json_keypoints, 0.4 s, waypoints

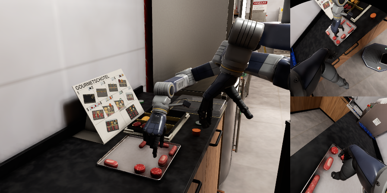R 477 -19 63, 0 0 -100, 44 90 0, 39, tips 14 9 125, 15 84 126, 6 43 74, -10 40 66, -21 39 59. L 303 185 272, -30 22 -93, -76 53 37, 96, tips 15 12 123, 21 -106 124, 4 -106 125, -13 -107 122, -28 -104 102. Base. Camera 567 792 549, -5 -95 -31, -100 6 -3
{"right": {"points": [476.8, -19.1, 183.0, 464.2, -46.1, 63.1, 490.5, 7.1, 63.0], "thumb": [14.4, 9.3, 124.7], "index": [14.6, 83.6, 125.6], "middle": [6.1, 43.5, 74.1], "ring": [-9.5, 39.9, 65.8], "little": [-21.4, 39.2, 59.3]}, "left": {"points": [339.8, 158.9, 383.4, 259.4, 216.1, 293.8, 347.6, 154.5, 250.4], "thumb": [15.1, 12.0, 123.1], "index": [21.1, -105.7, 124.2], "middle": [4.0, -106.2, 125.3], "ring": [-12.5, -106.9, 121.5], "little": [-28.1, -104.4, 102.2]}, "base": [0.0, 0.0, 0.000]}

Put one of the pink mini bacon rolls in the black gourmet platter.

{"right": {"points": [460.8, -12.2, 153.8, 445.2, -40.0, 33.6, 475.3, 17.4, 33.9], "thumb": [15.4, 5.7, 124.7], "index": [14.6, 87.6, 125.6], "middle": [6.1, 43.5, 73.8], "ring": [-9.6, 39.8, 65.7], "little": [-20.9, 39.0, 58.9]}, "left": {"points": [339.9, 159.1, 383.3, 259.4, 216.3, 293.8, 347.6, 154.7, 250.3]}, "base": [0.1, 0.0, 0.000]}
